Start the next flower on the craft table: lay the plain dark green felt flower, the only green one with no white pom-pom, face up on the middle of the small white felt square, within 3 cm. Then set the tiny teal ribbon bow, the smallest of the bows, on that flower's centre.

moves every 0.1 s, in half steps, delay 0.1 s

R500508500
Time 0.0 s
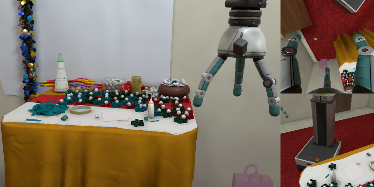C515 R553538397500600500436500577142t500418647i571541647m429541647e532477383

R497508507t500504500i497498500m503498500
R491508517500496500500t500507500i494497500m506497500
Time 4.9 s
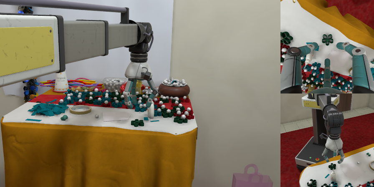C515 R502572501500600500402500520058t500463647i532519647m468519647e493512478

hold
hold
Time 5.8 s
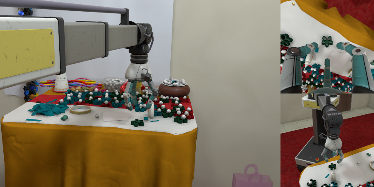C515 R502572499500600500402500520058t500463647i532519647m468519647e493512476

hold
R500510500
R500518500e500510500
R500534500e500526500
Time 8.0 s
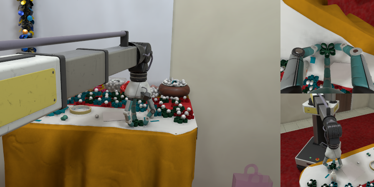C515 R502588499500600500402500520042t500473647i526515647m475514647e493527476

R500508500500502500500t500503499i498498499m502499499
Rt500504498i496497498m504498498
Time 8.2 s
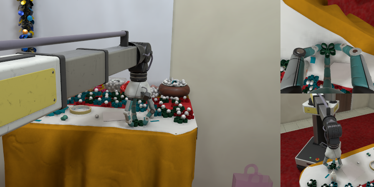C515 R502588499500600500402500520040t500474647i526515647m476514647e493527476

hold
Rt500503499m503498499
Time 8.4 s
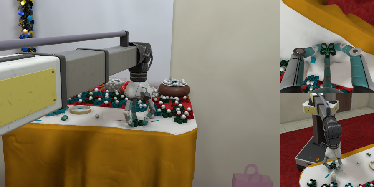C515 R502588499500600500402500521039t500475647i526515646m476514646e493527476

hold
hold
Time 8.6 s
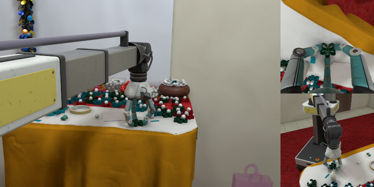C515 R502588499500600500402500521039t500475647i525515646m476514646e493527476

hold
hold
R500500500e500492500
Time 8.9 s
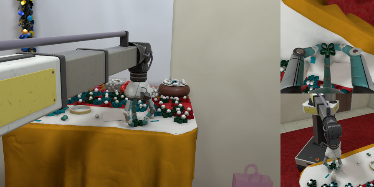C515 R502588499500600500402500521039t500475647i525515646m476514646e493527476

R500484500e500478500
R500470500e500462500
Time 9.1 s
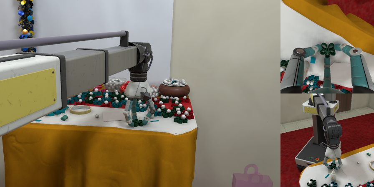C515 R502588499500600500402500521038t500475647i525515646m476513646e493527476

R500468500e500460500
R500478500e500470500
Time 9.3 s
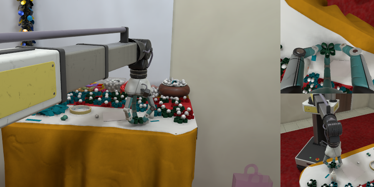C515 R502583499500600500402500521038t500475647i525514646m476513646e493522476

hold
hold
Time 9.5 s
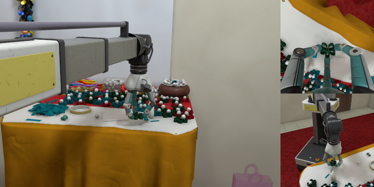C515 R502580499500600500402500521038t500475646i525514646m477513646e493520476

hold
R489508509
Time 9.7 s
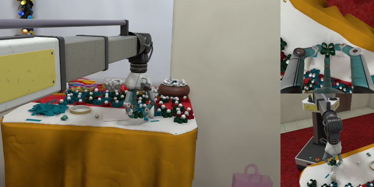C515 R502580499500600500402500521038t500475646i525514646m477513646e493520476

R474508523i496499499
R445508545
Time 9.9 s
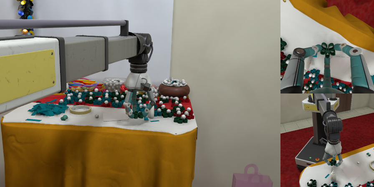C515 R501580500500600500402500521038t500475646i525514646m477513646e491520478

R423508563
R409508574t500503499i498498500
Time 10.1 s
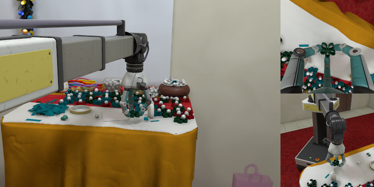C515 R495580505500600500402500521036t500475646i523515646m478513646e485520483

R412508572
R433508555
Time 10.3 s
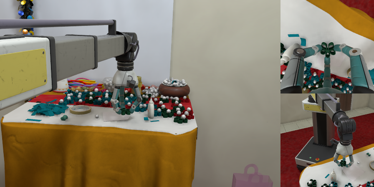C515 R488580511500600500402500521036t500476646i523515646m478513646e481520487

R456508536
R480508517
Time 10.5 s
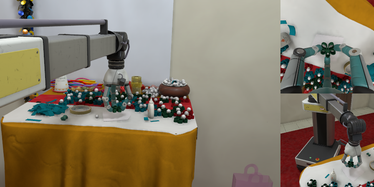C515 R479580518500600500402500521036t500476646i523515646m478513646e472520494

hold
hold
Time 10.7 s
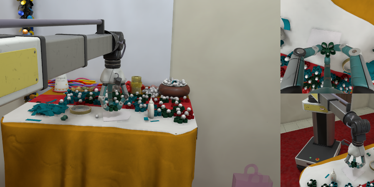C515 R478580519500600500402500521035t500476646i523515646m478513646e472520495

hold
Ri499497499
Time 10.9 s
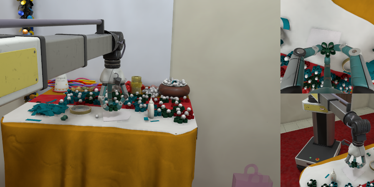C515 R477580519500600500402500521035t500476646i523515646m478513646e472520495

hold
R500516500e499508498
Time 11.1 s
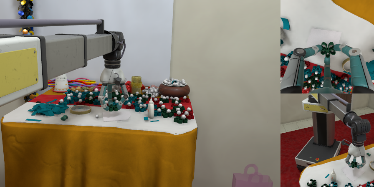C515 R477580519500600500402500521035t500476646i523514646m478513646e472520495

R500528500e497522499
R500536500e497530499
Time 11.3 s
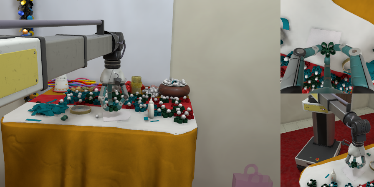C515 R477581519500600500402500521035t500476646i523514646m478513646e472520495

R500530500e499522498
hold
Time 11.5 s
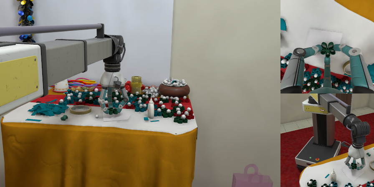C515 R477584519500600500402500521035t500476646i523514646m478513646e472523495

hold
hold
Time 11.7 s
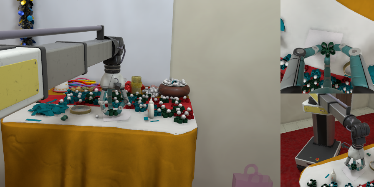C515 R477585519500600500402500521035t500476646i523514646m478513646e472524495

R505508504
R512508509
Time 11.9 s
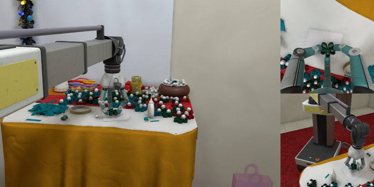C515 R477585519500600500402500521035t500476646i523514646m478513646e472524495

R514508512
R514508512
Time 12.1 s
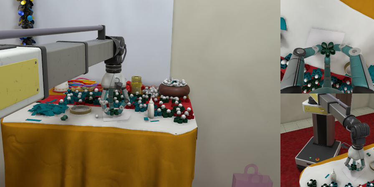C515 R479585520500600500402500521035t500476646i523513646m478513646e473524496

hold
hold
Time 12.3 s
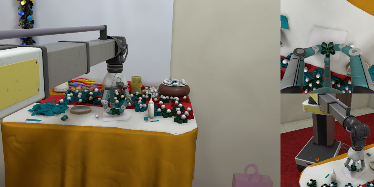C515 R480585522500600500402500521035t500476646i523513646m478513646e474524497

hold
R500508500m501498500
hold
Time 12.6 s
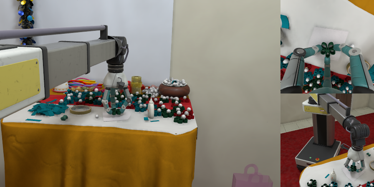C515 R480585522500600500402500521035t500476646i523513646m478513646e474524498

Rt500501500i499499500m500499500
Rt500501500i500501500m500501500
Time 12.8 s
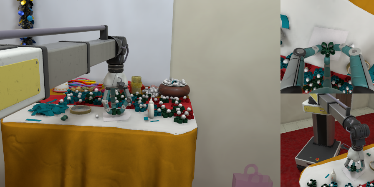C515 R480585522500600500402500521035t500476646i523513646m478512646e474524498

Rt500499500i501500500
Ri501500500m499501500
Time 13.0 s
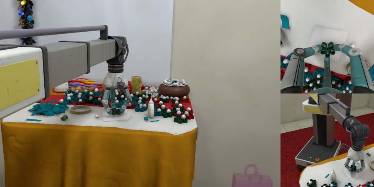C515 R480585522500600500402500521036t500476647i523514646m478513646e474524498

Rt500498500i501500500m498501500
Rt500498500i502501500
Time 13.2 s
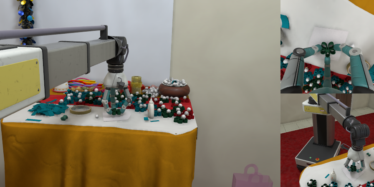C515 R480585522500600500402500521038t500474647i524514646m477514646e474524498

Rt500494500i505503500m495502500
Rt500494500i505503500m496502500
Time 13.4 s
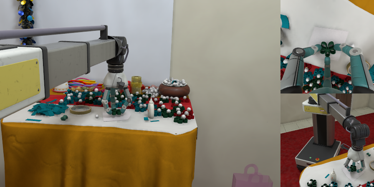C515 R480585522500600500402500521042t500472647i526515646m475515646e474524498

hold
Ri501500500m498501500
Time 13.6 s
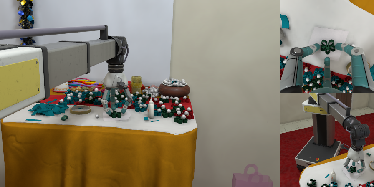C515 R480585522500600500402500521048t500469647i529517646m473516646e474524498

Rt500499500i499500500
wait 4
R500498500e500490500
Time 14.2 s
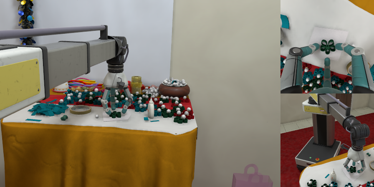C515 R480585522500600500402500521050t500467647i528517646m472516646e474524498

R500482500e500474500
R500468500e500460500
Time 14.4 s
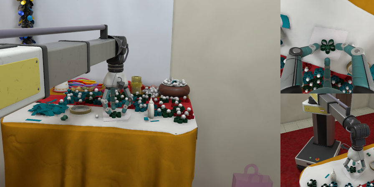C515 R480584522500600500402500521050t500467647i528517646m472516646e474524498

R502466499e500460500
R500478500e499470498
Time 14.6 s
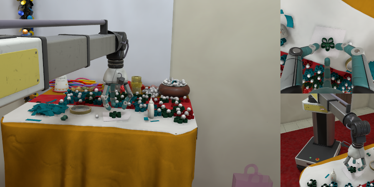C515 R480579522500600500402500521050t500467647i528517646m472516646e474520498

hold
R500506500
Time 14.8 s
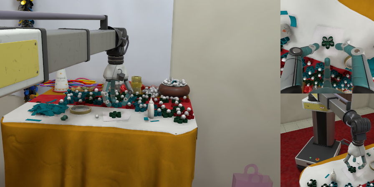C515 R480577522500600500402500521050t500467647i528517646m472516646e474516498

hold
hold
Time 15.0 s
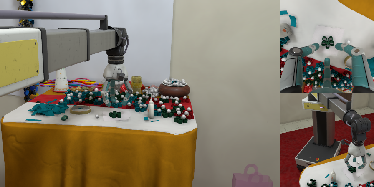C515 R480577522500600500402500521050t500467647i528517646m472516646e474516498

hold
R489508497500502500500t500503500i499499500m502499500
R474508492500508500500t500505500i497498500m504498500
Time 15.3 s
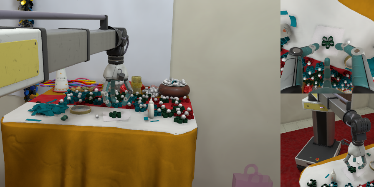C515 R480577522500600500402500521049t500468647i528517646m472516646e474516497

R447508485500516500500
R427508479500524500500i497498500m503498500
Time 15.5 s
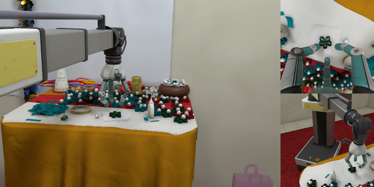C515 R477577521500600500403500524044t500471647i527516646m474515646e472516497

R403508475500532500500t500503499i497498499m503498499
R392508472500536500500t500503499m503498499
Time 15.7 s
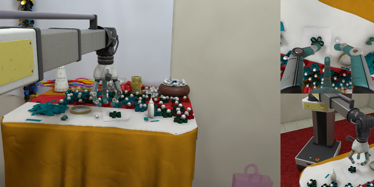C515 R466577518500600500407500536040t500472646i525514646m476514646e462516493

R386508471500538500500t500500501i499499500m500500501
R386508471500538500500t500501500i498499500m502499500
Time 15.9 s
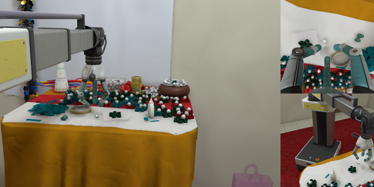C515 R458577516500600500411500545037t500474646i524514645m477513646e457516492

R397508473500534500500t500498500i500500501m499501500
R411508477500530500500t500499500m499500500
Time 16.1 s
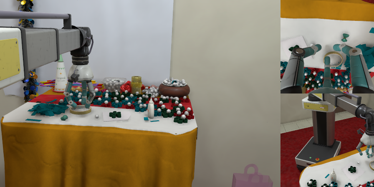C515 R444577512500600500419500558037t500474646i523513646m478513646e442516487

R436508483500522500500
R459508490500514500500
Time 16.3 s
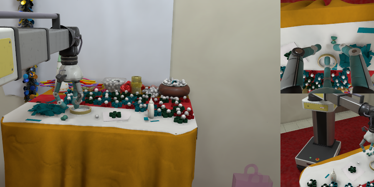C515 R437577510501600501424500565039t500472647i524514646m477513646e435516485

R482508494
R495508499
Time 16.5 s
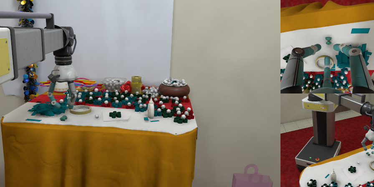C515 R434577510501600500426500567039t500472647i524514646m476513646e433516485

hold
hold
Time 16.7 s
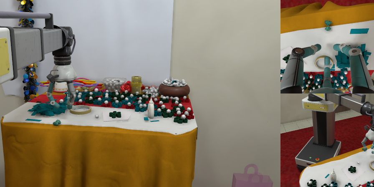C515 R434577510501600500426500567039t500472647i524514646m476513646e433516485

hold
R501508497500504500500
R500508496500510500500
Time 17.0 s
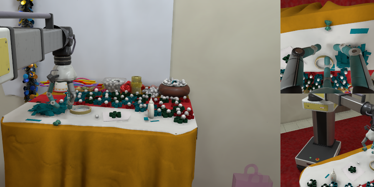C515 R434577510501600500426500567039t500472647i524514646m476513646e433516485

R497508490500518500500
R496508486500524500500
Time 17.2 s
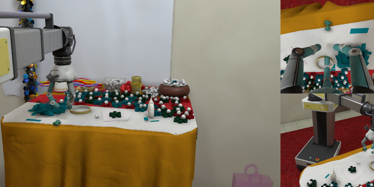C515 R434577509501600500428500569039t500472647i524514646m476513646e433516484

R496508481500530500500
R496508481500536500500
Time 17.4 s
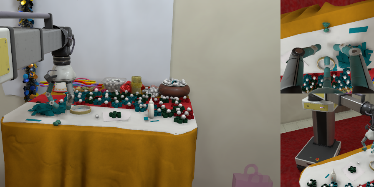C515 R434577508501600500433500575039t500472647i524514646m476513646e433516483

R495508480501538502500
R495508480501538502500
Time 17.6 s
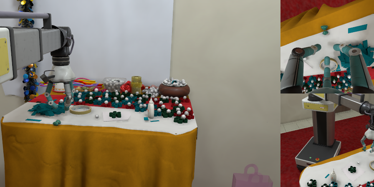C515 R433577506501600500446500584039t500472647i524514646m476513646e432516480

R495508477500538500500
R494508478500538500500
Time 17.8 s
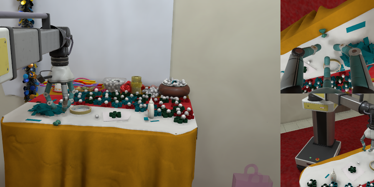C515 R433577504500600501454499589039t500472647i524514646m476513646e432516479

R495508480500540500500
R495508480500538500500
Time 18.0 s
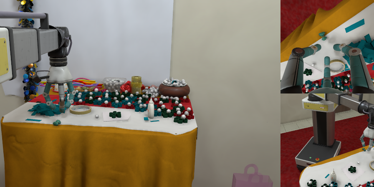C515 R432577501500600501470500595039t500472647i524514646m476513646e432516476

R495508480500538500500
R494508478500538500500
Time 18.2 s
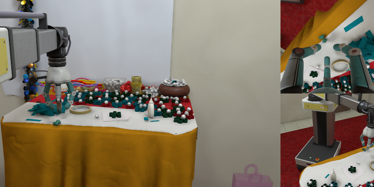C515 R432577500500600500480500598039t500472647i524514646m476513646e431516475

R496508479500538500500
R495508480500538500500
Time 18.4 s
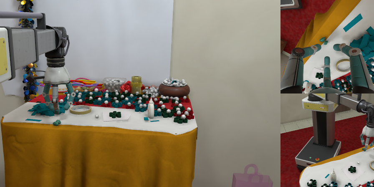C515 R431577498500600500493500600039t500472647i524514646m476513646e431516473

R496508481500534500500
R495508484500530500500
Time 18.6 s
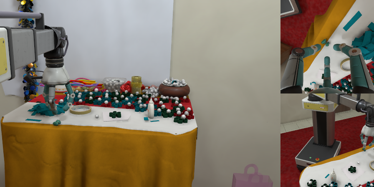C515 R431577496500600500506500600039t500472647i524514646m476513646e430516471

R497508488500522500500
R498508492500514500500
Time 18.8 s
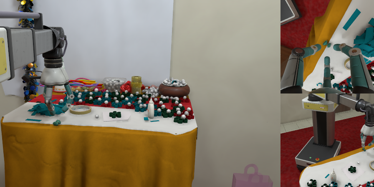C515 R430577494500600500517500599039t500472647i524514646m476513646e430516469

hold
hold
